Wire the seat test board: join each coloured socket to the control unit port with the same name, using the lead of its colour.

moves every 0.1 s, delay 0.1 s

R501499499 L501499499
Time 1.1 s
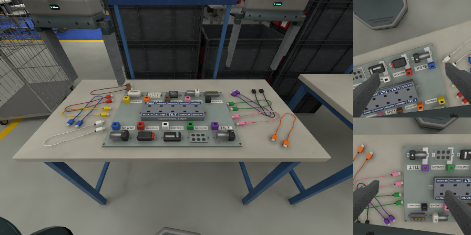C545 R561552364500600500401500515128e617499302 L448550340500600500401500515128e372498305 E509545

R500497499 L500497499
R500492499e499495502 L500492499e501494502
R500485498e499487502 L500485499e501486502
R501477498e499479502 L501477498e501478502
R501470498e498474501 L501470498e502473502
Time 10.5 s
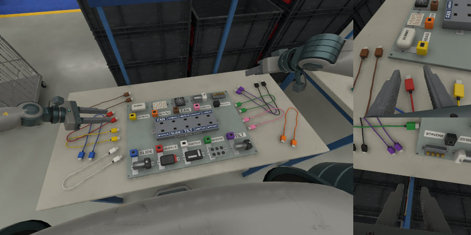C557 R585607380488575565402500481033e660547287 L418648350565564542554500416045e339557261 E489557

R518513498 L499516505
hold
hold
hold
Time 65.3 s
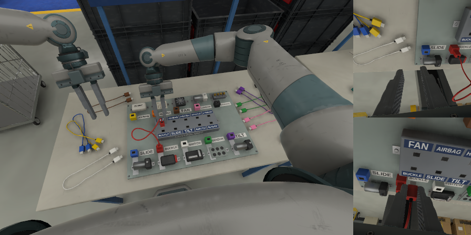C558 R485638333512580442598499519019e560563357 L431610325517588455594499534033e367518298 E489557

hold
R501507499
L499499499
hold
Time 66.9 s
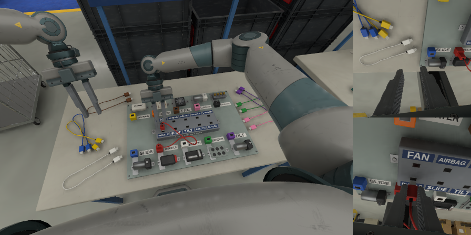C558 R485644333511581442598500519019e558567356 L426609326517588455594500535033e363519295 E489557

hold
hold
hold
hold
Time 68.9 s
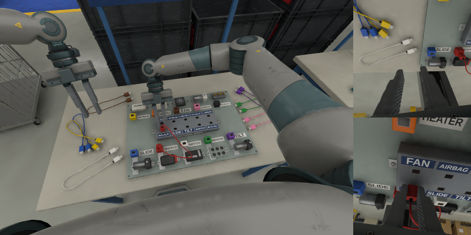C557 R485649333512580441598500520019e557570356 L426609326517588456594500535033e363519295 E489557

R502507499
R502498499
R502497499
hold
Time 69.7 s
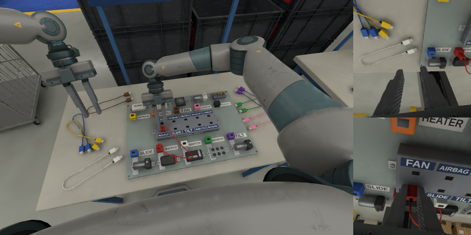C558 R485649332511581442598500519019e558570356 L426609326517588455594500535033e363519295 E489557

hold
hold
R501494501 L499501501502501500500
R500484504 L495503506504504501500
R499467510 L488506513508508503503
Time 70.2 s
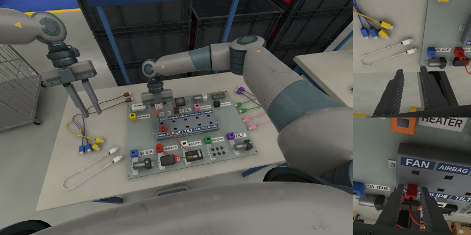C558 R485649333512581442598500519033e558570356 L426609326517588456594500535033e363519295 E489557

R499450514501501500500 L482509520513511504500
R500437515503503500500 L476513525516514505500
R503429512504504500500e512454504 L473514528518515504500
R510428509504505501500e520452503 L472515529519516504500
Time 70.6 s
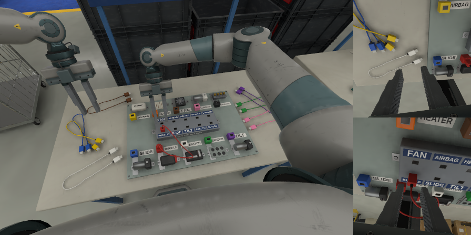C558 R485636337511581443598500518033e559562357 L421612331510593465597500526036e363519294 E489557

R521431508504506501500 L472515529519517503500
R535443510504506501500 L472517529519517502503
R551458514504506501500 L473516529520517501500
R563475517504506500500 L474519527520516501500
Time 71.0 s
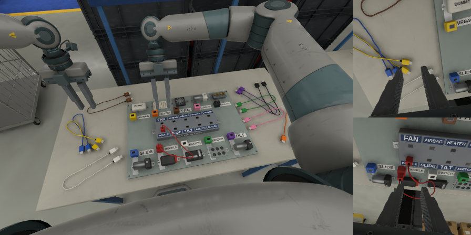C558 R490614340507584447599500512033e568547358 L412617341502599483600499508039e360520291 E489557

R570488518504505500500 L475522525520516500500e478528479
R570496518504505500500 L480526516520516499500
R565500517504505500500 L489530502519516498500
R555501514503504500500 L500530487519516497503
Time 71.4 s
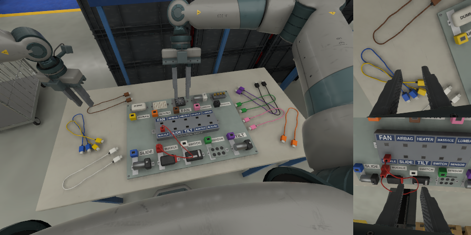C558 R509609346503587450600500506033e588542354 L403624349501600504599500490039e352527284 E489557

R544501511503503500500 L511527476519517496500
R530501506 L518522469519517495500
R517501503501501499500 L523518466519517494500
R508500501 L525515464518516493503
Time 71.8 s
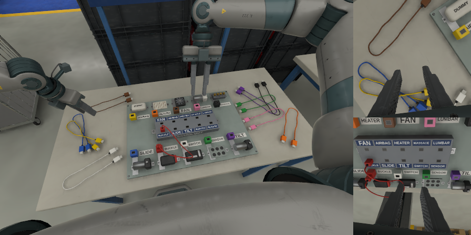C558 R524609350500588453600501502033e603542349 L404634344507597523596500472042e344537271 E489557

L526513463518516492500
L526512463517516491500
Re498502501 L527512463517517490500e487532445
L526512463517517490500e490532444
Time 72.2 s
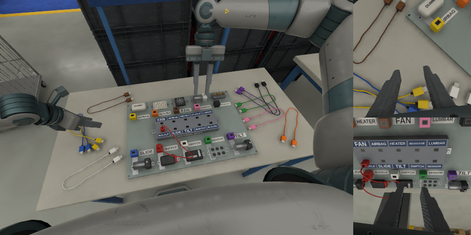C557 R526609351501588453600500501033e604542348 L412639333520590540589500455045e338546256 E489557

L526513463516517489500
L525514463516516489500
L525514463515516488500
L524516465514516488500e499516465
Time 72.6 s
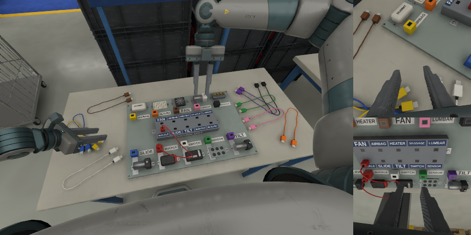C557 R526609351501588453600500501033e604543349 L420643322537578549580500440045e335556239 E489557

Re498498501 L521517469512515488500e501518472
L516518476510512490500
L511519484507508493500
L506517490504505496500
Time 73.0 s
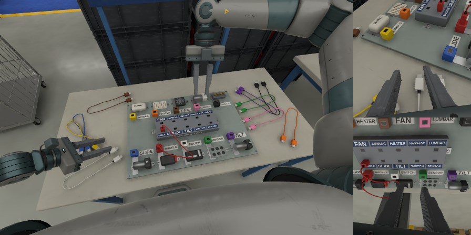C557 R526609351501588453600500501033e604542349 L426648312555566552569500428045e335561229 E489557

L504511495
hold
hold
hold
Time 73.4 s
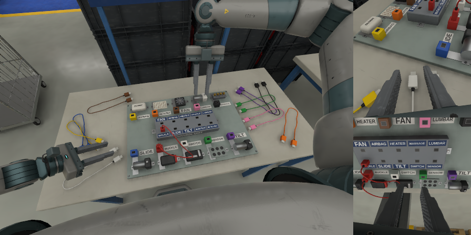C557 R526609351501588453600500501033e604542349 L428653310559562552566500425045e335564228 E489557

hold
L502504499500503500489
L502509500500507500500
L503512501500509500500
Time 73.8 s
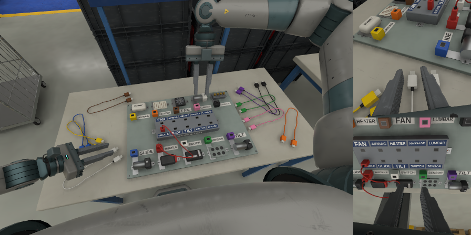C557 R526609351501588453600500501033e604542349 L428654310560562551565500424034e335564228 E489557

L501513502500509500500
L499514501500506501500
L499515500
L500512499
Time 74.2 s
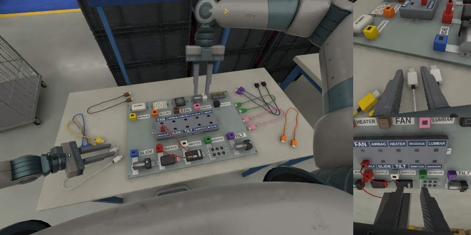C557 R526609351501588453600500501033e604542348 L428658311564562545558500418034e335561237 E489557

L500508499
hold
L501502499
hold
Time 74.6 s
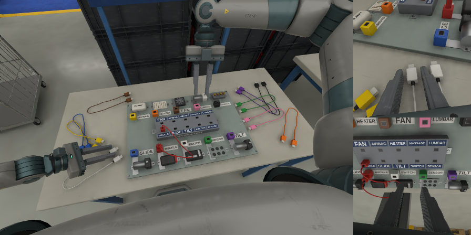C557 R526609351501588453600500501033e604542349 L428661311564562545557500418034e336563238 E489557

L501500499500500500466
hold
hold
hold
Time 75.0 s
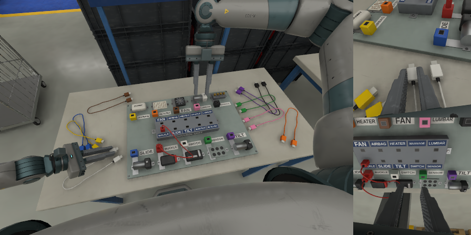C557 R526609351501588453600500501033e604542349 L428661311564562545557500418019e336563238 E489557

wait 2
L501490506499499501500
L500479513499498502500
L498466523498497504500e499475514
L497456530497496505500e499471513
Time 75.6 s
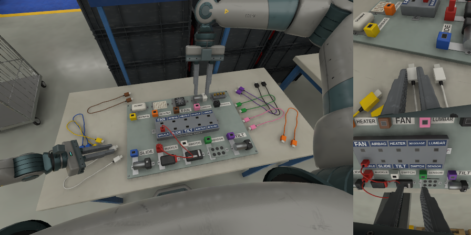C557 R526609351501588453600499501033e604542349 L427658313563563545558500419019e336561239 E489557

L497448535496495506500e499474509
L498443536495494506500e500481506
R501500499 L499441534495494506500e500487504
L500440532495493506500
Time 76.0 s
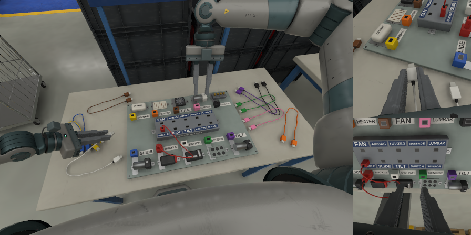C557 R526609351501588453600500501033e604542349 L426642324556569546563500422019e335553242 E489557

L501439529495493505500
L503439528495493505500
L504440524495494505500
L506440521495494506500
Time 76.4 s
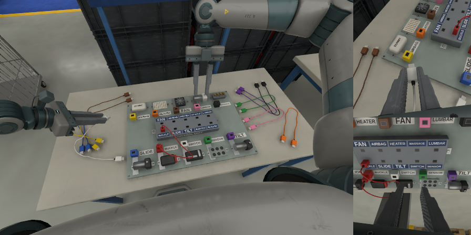C557 R526610351501588453600500501033e604542349 L426623334549574546569500427019e336549245 E489557

L508440517495494506500e508467529
L510439513495493506500e510464530
L512439509494493505500e512460529
L514440505494493505500e514458528
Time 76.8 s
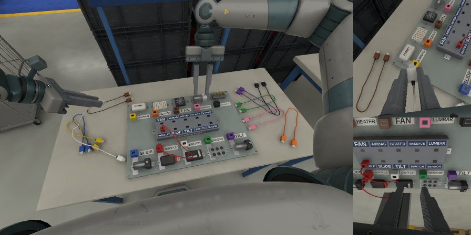C557 R526610351501588453600499501033e604542348 L428605340541580544573500432019e338540252 E489557

L516440502494493505500
L518440498494493505500
L519440495494494505500
L521440492494494505500
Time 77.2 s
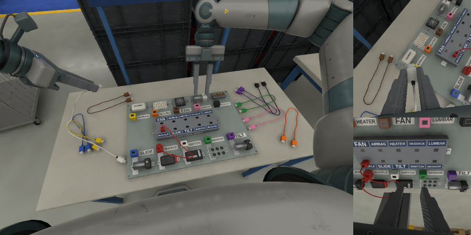C557 R526609351501588453600500501033e604542348 L433586341533585541578500438019e342526260 E489557

L522443490494494505500e525451521
L523446488493493505500
L520451488493493505500
L516455490493493504500
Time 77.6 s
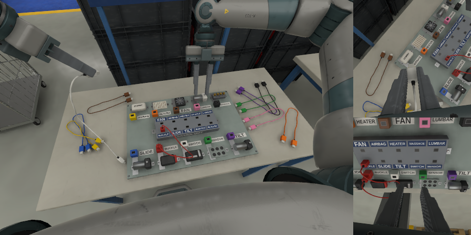C557 R526609351501588453600500501033e604542348 L439568338526589538583500444019e349511267 E489557

L510458493493494504500
L504460496493494504500
L502459499493494504500e521470507
L502457501494493504500
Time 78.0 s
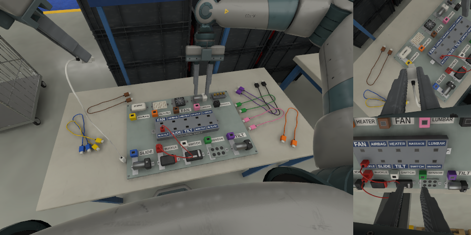C557 R526609351501588453600500501033e603542348 L442557336520592533586500449019e356500270 E489557

L505454504494493504500
L508452505493493504500
L512452508493493504500
R500499499500500500503 L516452509493494503500
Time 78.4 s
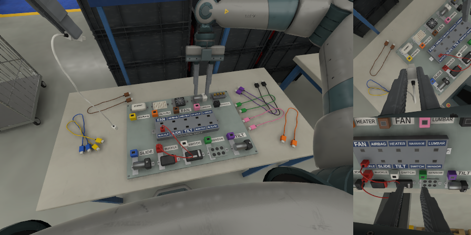C557 R526610351501588453600500501033e603542348 L443541338513596526590500456019e364490273 E489557

R492500499 L518463511493494503500e538472519
R480500498 L519476511493494503500
R462502497499501500500 L519490511493493503500
R446503496499502500504 L519499511493493503500
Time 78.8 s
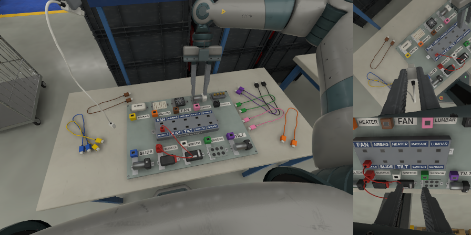C557 R523610351501588453600500501036e601542349 L449530341508598519593500463019e375481278 E489557

R435504496498503500500 L518503511493493503500
R429503495 L518505512493493503500
R428504495498503501500 L518508511493494502500
R428505494498502501504 L518514510493494502500
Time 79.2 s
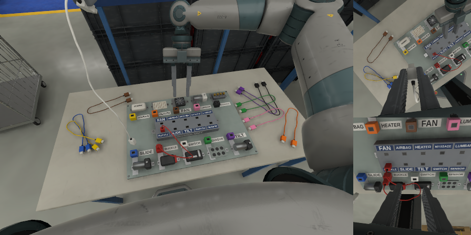C558 R503611350500587451600499499040e586544354 L455531345504599511595500470019e385478285 E489557

R428507494498503501500 L516525509493493502500
R428509495 L514537508493493502500
R430515495499503500500 L509544506494494501500
R433521495499503500500 L506546503495495501500e506516521
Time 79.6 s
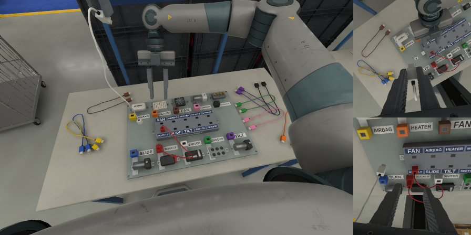C558 R481614349499586449600499496044e565547358 L460539349501600503597500477019e392479292 E489557

R443530495499503501500 L503543500e502515516
R455536496499502501500 L502538499e499514513
R469536497499502501500 L501531498e497513510
R480530498 L502524498
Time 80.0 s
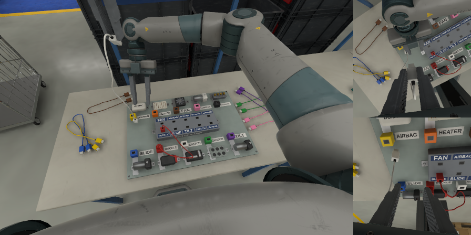C558 R463623348497585447600499494044e547553357 L461553349500600500598500480019e394483297 E489557

R489520498 L502516499
R495511499
L501503499
hold
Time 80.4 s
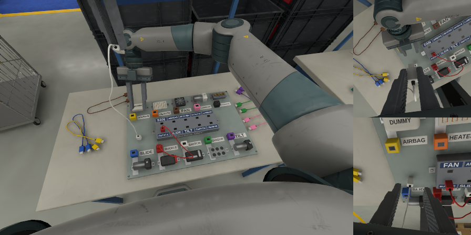C558 R459630347497585447600500493044e541558356 L461558349500600500598500480019e392485299 E489557

hold
hold
R501499499
hold
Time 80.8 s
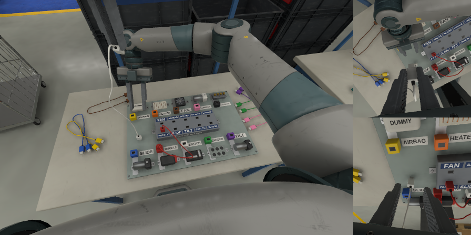C558 R459630348497585447600500493044e541558356 L461559349500600500598500480019e392486299 E489557

R501503494
R500508488
R500518477
R499527467501500500500
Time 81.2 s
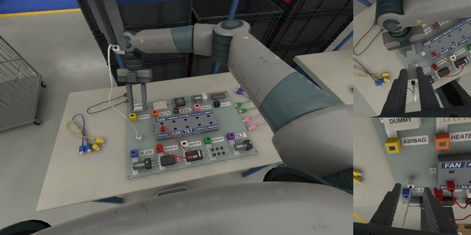C558 R459632346496585447600500493044e541559356 L461559349500600500598500480019e392486299 E489557

R498535460
R498539458
R498541461501500501500
R499540466e497522496
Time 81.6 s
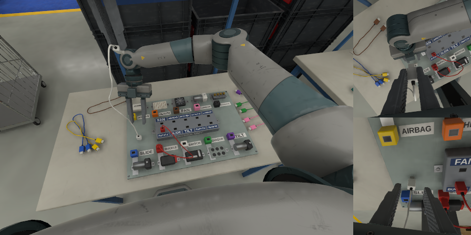C558 R458643334497585448600500493044e542564355 L461559349500600500598500480019e392486299 E489557

R499534473
R500528480
R500518487
R500510492
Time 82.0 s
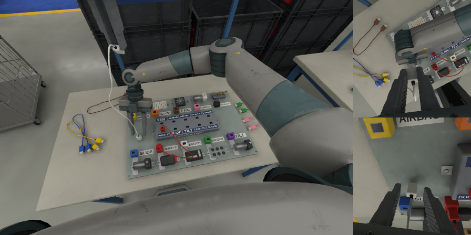C558 R457653326496586449600500493044e541570354 L461559349500600500598500480019e392486299 E489557

hold
R501501498500500500460
R501499499500500500460
R501499499500500500468
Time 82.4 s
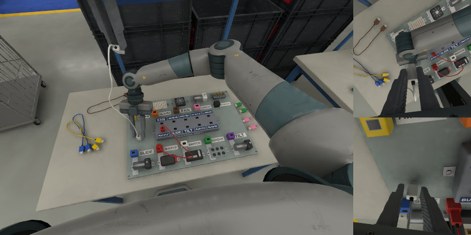C558 R457655325496586448600500493020e541572354 L461558349500600500598500480019e392486299 E489557

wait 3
R503487500
R505474500
R508454501501498500500
R512440501500497500500 L502500497499500500500
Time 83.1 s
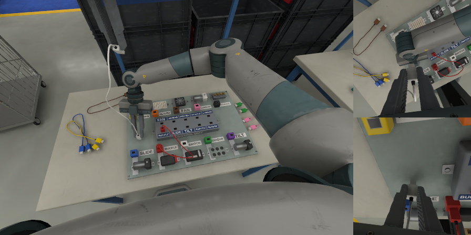C558 R458652325496586449600500493019e542570354 L461559349500600500598500480019e392486299 E489557

R517430503500495500500 L503504489498499501500
R523429504499495500500 L504511478496498501500
R533433505499495500500 L507519464493496501500
R544440507499495499500 L509527452491495501500
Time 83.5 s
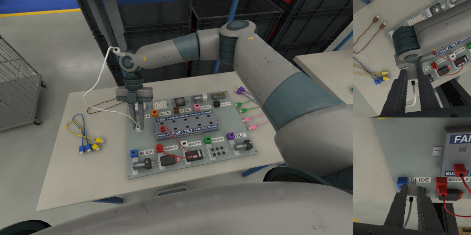C558 R462633326498586449600501497019e547558357 L461560347500600498598500481019e392486299 E489557

R555452510499494499500 L514533446489494502500e503504506
R564463512499494500500 L519537445488493502500e509506511
R570475514499494500500 L527540450487493502500e518509519
R574483515499495500500 L535542458487493501500e525514527
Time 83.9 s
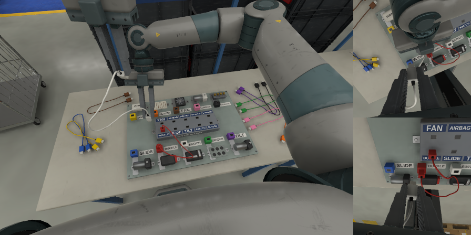C557 R477616329501586449600501503019e561548358 L465570332498599488599500487019e393486300 E489557

R575488515499495500500 L542544469487493501500
R575492515499495499500 L548544477488493500500
R576494515500494499500 L552544486488493500500
R576496514500494499500 L554544491488493500500
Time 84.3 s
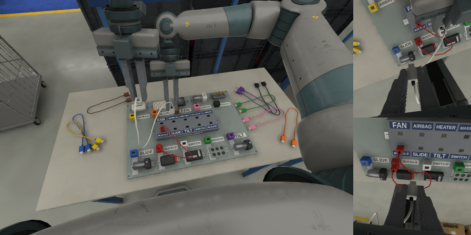C558 R500612334503585448600501508019e581545356 L476583321498597474600501495019e402491309 E489557

R575496514500494500500 L553545495488493500500
R574497514500495500500 L552547497489493499500
R569498513500495500500e548499479 L549549497489493499500
R562498511500496499500e541497480 L545553497489493499500
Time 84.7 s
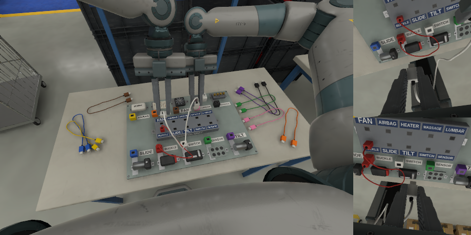C558 R523611339506585448599502514019e600545349 L493598319500592461600501502019e417503322 E489557

R549498509500496499500 L537558497489493498500
R536498507 L529562497489492498500
R522498504500498499500 L521565497489492498500
L514567497489493498500
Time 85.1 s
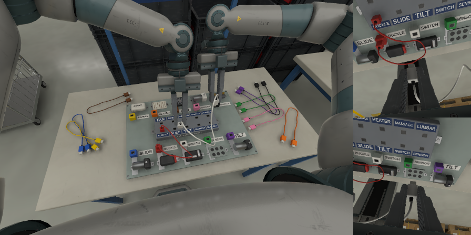C558 R541611343508585448598502518019e612544343 L505615319504586450600501510019e428520331 E489557

L508564497490494498500e509563510
L504558497492495498500
L502546497495496499500
L501534497
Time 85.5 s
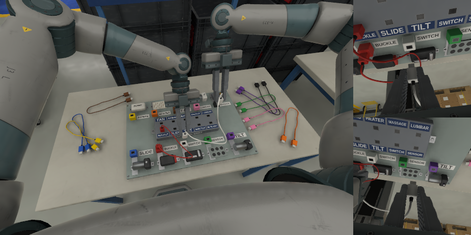C558 R544610343509585448598501519019e614544342 L510635318510579440599500517019e432540335 E489557

L500521498
hold
hold
hold
